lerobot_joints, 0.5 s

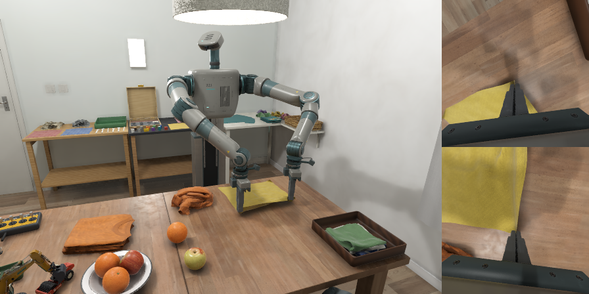R joints 84 8 -124 63 102 -56 -37, 693 -62 37, -1 0 -100, 100 0 -1, 2. L joints 82 29 -118 78 89 -57 123, 663 227 37, 0 0 -100, 95 -31 0, 2. Torso joints 782. Base. Camera 1727 -477 712, -91 28 -32, 30 96 0
{"right_j1.pos": 83.8, "right_j2.pos": 7.7, "right_j3.pos": -124.5, "right_j4.pos": 62.5, "right_j5.pos": 102.0, "right_j6.pos": -55.8, "right_j7.pos": -37.1, "right_grip.pos": 1, "left_j1.pos": 82.4, "left_j2.pos": 29.2, "left_j3.pos": -118.4, "left_j4.pos": 78.0, "left_j5.pos": 89.3, "left_j6.pos": -57.4, "left_j7.pos": 122.9, "left_grip.pos": 2, "t1.pos": 782.0, "forward.pos": 0.0, "left.pos": 0.0, "turn_left.pos": 0.0}

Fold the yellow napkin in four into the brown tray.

{"right_j1.pos": 82.9, "right_j2.pos": 7.1, "right_j3.pos": -124.4, "right_j4.pos": 60.2, "right_j5.pos": 102.4, "right_j6.pos": -55.7, "right_j7.pos": -38.5, "right_grip.pos": 0, "left_j1.pos": 82.0, "left_j2.pos": 28.6, "left_j3.pos": -118.0, "left_j4.pos": 76.4, "left_j5.pos": 89.5, "left_j6.pos": -57.3, "left_j7.pos": 121.8, "left_grip.pos": 0, "t1.pos": 782.1, "forward.pos": 0.1, "left.pos": 0.0, "turn_left.pos": 0.0}
